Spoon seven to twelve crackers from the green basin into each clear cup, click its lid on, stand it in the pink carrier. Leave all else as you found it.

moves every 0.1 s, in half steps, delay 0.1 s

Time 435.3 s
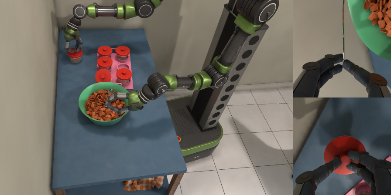C548 R423744549501600500564499577009t500491643i512519645m488515645e519681580 L484720433402518492520590461000t500509644i512495646m488495646e610712482

R513426501t500522487i500479492m500480492
R535410493501498502500t500517491i500483494m500485494
R564406485501496502500t500516492
R599412474500494500500t500518491
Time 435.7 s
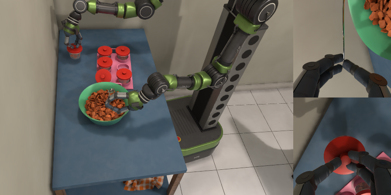C548 R425734549500600500564500577009t500491643i512519646m488515646e521684580 L484719433402518492519590461000t500509644i512495646m488495646e611712483

R628420469500494500500t500521488i500480492m500482492
R650434465499494498500t500523487i500478491m500480491
R661444466499492498500t500524485i500477490m500479490
R665458467499492498500
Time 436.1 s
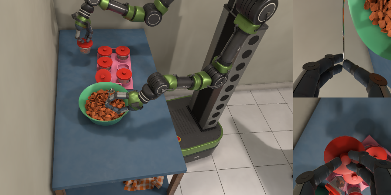C548 R443720544499600499562501579009t500491643i512519646m488515646e534695580 L484720433402518492519590461000t500509644i512495646m488495646e611712483

R668472469499492496500
R668492471498490494500
R664512472498490492500
R646542474500488494500
